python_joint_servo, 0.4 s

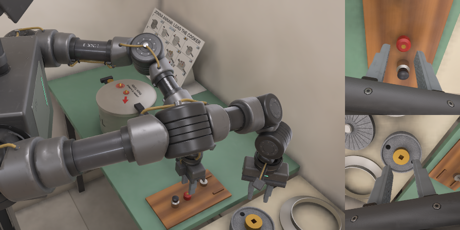R joints 107 7 -134 52 -65 38 71, 680 -220 198, 0 0 -100, -91 41 0, 32. L joints 95 -13 -121 69 -61 16 8, 534 -42 66, -1 0 -100, 24 -97 0, 38. Torso joints 741. Base. Camera 291 -803 988, 18 76 -62, 98 -20 3
right.servo_j([1.862, 0.121, -2.338, 0.906, -1.140, 0.666, 1.246])
right.gripper.move(0.032)
left.servo_j([1.652, -0.221, -2.118, 1.197, -1.062, 0.278, 0.143])
left.gripper.move(0.038)
torso.move(0.741)
base.move(0.000, 0.000, 0.000)

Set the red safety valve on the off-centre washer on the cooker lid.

right.servo_j([1.862, 0.120, -2.340, 0.904, -1.140, 0.668, 1.245])
left.servo_j([1.635, -0.229, -2.129, 1.184, -1.054, 0.263, 0.141])
